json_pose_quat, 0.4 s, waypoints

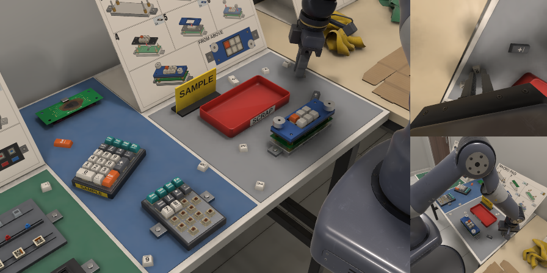R 468 -303 820, 9 8 -99, -64 77 1, 15. Base. Camera -10 604 1477, 49 -57 -66, -76 -65 0
{"arm": {"position": [0.468, -0.303, 0.820], "rotation": [0.056, -0.337, 0.940, 0.024], "gripper": 0.015}, "base": [0.000, 0.000, 0.000]}

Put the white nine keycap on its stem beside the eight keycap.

{"arm": {"position": [0.468, -0.300, 0.831], "rotation": [0.056, -0.337, 0.939, 0.024], "gripper": 0.011}}
